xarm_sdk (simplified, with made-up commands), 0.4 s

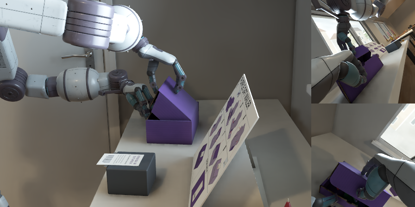R 632 289 166, 7 0 -100, 100 -4 7, 52, tips 21 22 153, 30 92 155, 6 95 154. L 549 345 49, 46 -49 -74, -50 55 -67, 0, tips 21 -52 153, 30 -67 155, 6 -63 154. Base. Camera 809 -1230 543, -14 95 -27, 99 13 -4
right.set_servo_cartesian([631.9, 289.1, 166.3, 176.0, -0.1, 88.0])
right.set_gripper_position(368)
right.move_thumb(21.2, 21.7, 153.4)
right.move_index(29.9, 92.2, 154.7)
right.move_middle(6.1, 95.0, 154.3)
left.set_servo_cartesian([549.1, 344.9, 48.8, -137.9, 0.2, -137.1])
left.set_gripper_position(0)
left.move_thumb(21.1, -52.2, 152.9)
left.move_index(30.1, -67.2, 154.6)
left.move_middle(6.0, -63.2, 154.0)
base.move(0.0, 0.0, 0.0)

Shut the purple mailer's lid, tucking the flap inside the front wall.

right.set_servo_cartesian([630.0, 288.9, 157.1, 170.3, -0.1, 87.6])
right.set_gripper_position(225)
right.move_thumb(21.3, 27.6, 153.0)
right.move_index(30.0, 87.2, 154.7)
right.move_middle(6.1, 91.0, 154.3)
left.set_servo_cartesian([549.5, 344.9, 48.6, -138.0, 0.2, -137.1])
left.move_thumb(21.2, -55.1, 152.0)
left.move_index(29.8, -64.7, 154.2)
left.move_middle(6.0, -63.0, 153.9)
base.move(-0.1, -0.1, 0.0)
